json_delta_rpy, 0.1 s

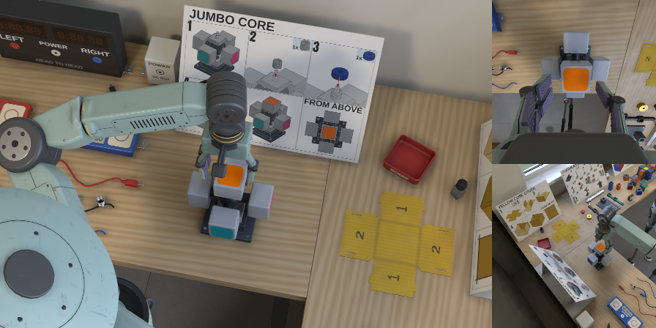R 613 30 949, 0 0 -100, 36 -93 0, 76. Base. Camera 6 -380 2278, 42 25 -87, 54 -84 1

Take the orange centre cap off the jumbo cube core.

{"arm": {"position": {"x": 0.8, "y": 0.0, "z": -9.0}, "grip": 0.62}}
